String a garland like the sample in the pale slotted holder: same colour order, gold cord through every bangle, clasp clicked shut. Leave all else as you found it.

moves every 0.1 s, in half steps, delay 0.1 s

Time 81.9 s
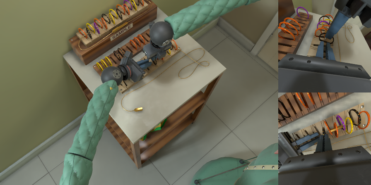C566 R512743402491598515587500550013e634673439 L507747399570543557563500422009e445712244

hold
hold
R501488499
R501474499
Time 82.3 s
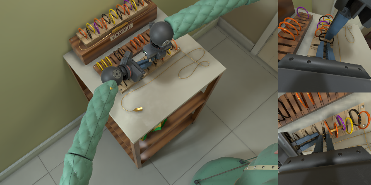C566 R512743402491598515587500550011e634673439 L507747399570543557563500422009e445712244

R493470507497498497500
R474480522489496491500
R456490535479492487500e451520489
R446494542475490483500
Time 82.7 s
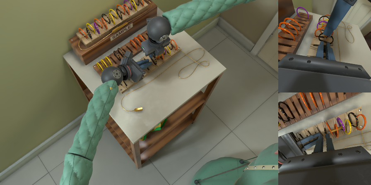C566 R508738404495599509585499552011e630673437 L507747399570543557563500422009e445712244

R440490544472488483500 L503498500
R440490541472488483500
R439490534476488484500
R433490520478490485500e396528456
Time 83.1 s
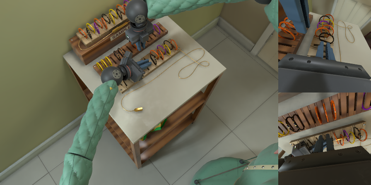C566 R494737414509599489581500559011e614679432 L507748400570543557563500422009e445712244

R426496499483492488500e389522446
R417498477
R412502460
R413504451
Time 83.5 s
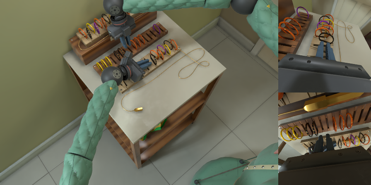C566 R477737412517596479578500563011e594681422 L507748399570543557563500422009e445712244

R422504448e402518431
R433502454e416516434
R455500471e436516448
R480504486e460516467
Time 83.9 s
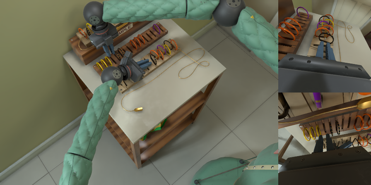C566 R461738402516597480578500563011e579683410 L507748399570543557563500422009e445712245

R497502497
hold
hold
hold
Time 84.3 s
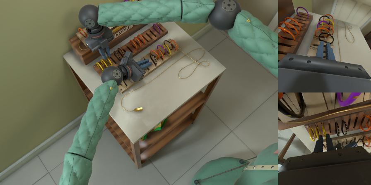C566 R459739401516597480578500563011e578683410 L507748400570543557563500422009e445711244

R504506499 L521498513
R504516499 L539498526
R504518501 L539500526
R503514500 L527498519
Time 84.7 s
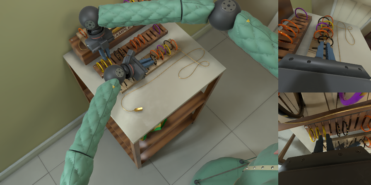C566 R460741401516597480578500563011e578684410 L512748403570543557563500422009e446711250

L514496509
hold
hold
L503498500
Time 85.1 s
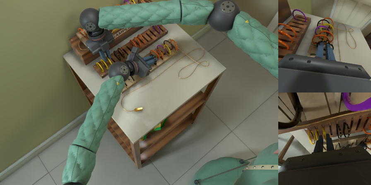C566 R459743401516597480578500563011e578685410 L514748405570543557563500422009e446711251

hold
hold
R504498501
hold
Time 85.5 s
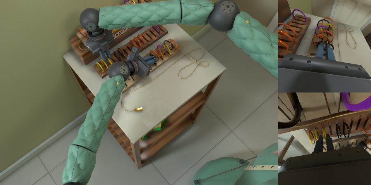C566 R459743401516597480578500563011e579685410 L514748405570543557563500422009e446711251

hold
R504496499
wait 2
R503496500500500500489 L503496500500500500491
hold
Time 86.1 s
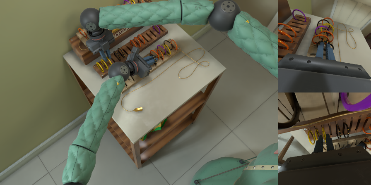C566 R460743401516597480578500563011e579685410 L514748405570543557563500422009e446712251

hold
hold
R504486499 L492496497
R504468499 L472496494
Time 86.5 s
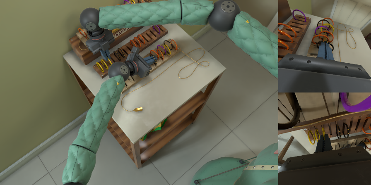C566 R460743401516597480578500563003e579685410 L514748405570543557563500422003e446712251

R507442496 L465496492
R510416490e492468486 L477498494
R530414502e513464502 L496498499501502501510
R559430529e535472525 L503496500500500500507
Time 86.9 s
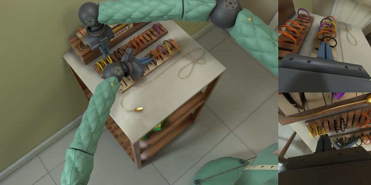C566 R461730400516597480578500563003e582677411 L508748403570543557563500422003e446713249

R583460548 L504498501500500500500
R594488551
R601504536501496501500e578512555 L490498490
R607514510504488504500e590508555 L467494471e496506476
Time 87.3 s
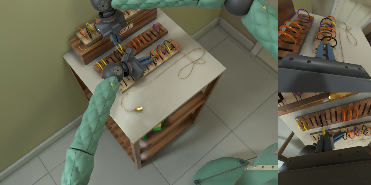C566 R478724410516597481578500563003e600674424 L508748404571542557562500422010e445713248

R605520482507480507500e588508548 L461494465
R601532466510478507500 L475494477
R581544463506484506500 L494498491
R554558470501492501500
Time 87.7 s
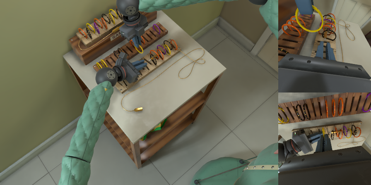C566 R499729406512599489568500573003e620676434 L501747398571542557563501422010e445713242

R527554479
R509532489
R504508496
R504498499
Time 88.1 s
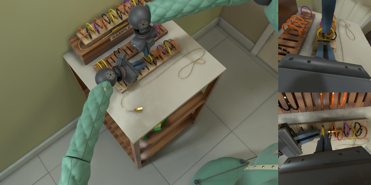C566 R504739403513598489567500574003e622680436 L501748398571542557563500422010e445713242

hold
L503496500
hold
hold
hold
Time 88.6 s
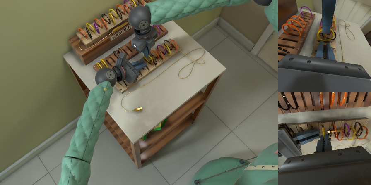C566 R505739403513599489567500574003e622680436 L501748398571542557563500422010e445713242

R501496499
hold
R501496499
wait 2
R503506500e489508497
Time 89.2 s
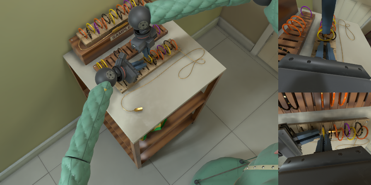C566 R504739403513599489567500574003e621680436 L501748398571542557563500422010e445713242

R504516501e490514498
R503518500e490518498
R503514500e490518498
Re489512497
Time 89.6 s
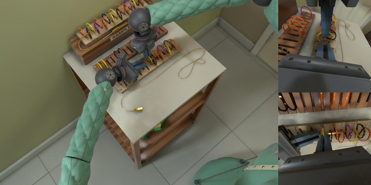C566 R504742403513599489567500574003e621681436 L501748398571542557563500422010e445713242

hold
hold
hold
R501498499500500500510
R501498499500500500508
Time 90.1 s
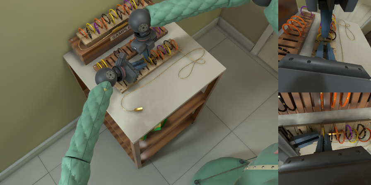C566 R504743403513599489567500574003e621681436 L501747398571542557563500422010e445713242

hold
hold
R503494500
R503482500
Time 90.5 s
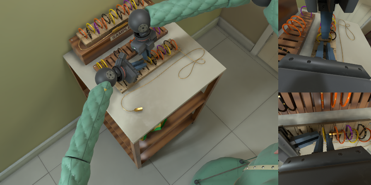C566 R504743403513599489567500574011e621681436 L501748398571542557563500422010e445713242

R500470503
R479472515497506500500
R456482529494510497500
R434488541494514494500e427510471
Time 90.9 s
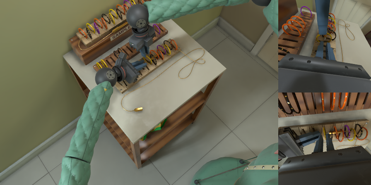C566 R501738405513598487569501572011e620680435 L501747398571542557563500422010e445713242

R423488541494516494500e413510462
R415488527494516494500e400512452
R412494507496512496500e395516443
R411496483499508499500
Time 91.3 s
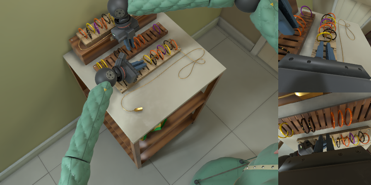C566 R481737412516597480577500564011e600680425 L501748398571542557563500422010e445713242

R414500463
R417504452
R420504449e402518425
R429502452e411516425
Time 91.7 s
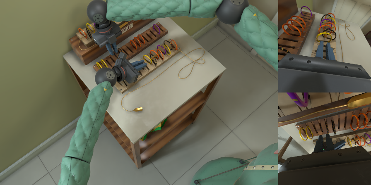C566 R463738403516597480578500563011e582683413 L501748398571542557563500422010e445713242

R444500462e428516434
R469504477
R492502491
R504500501
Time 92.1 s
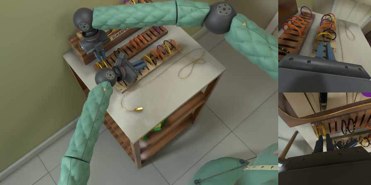C566 R455739397516597480578500563011e574683406 L501748398571542557563500422010e445712242

hold
hold
hold
R503508497 L520498514
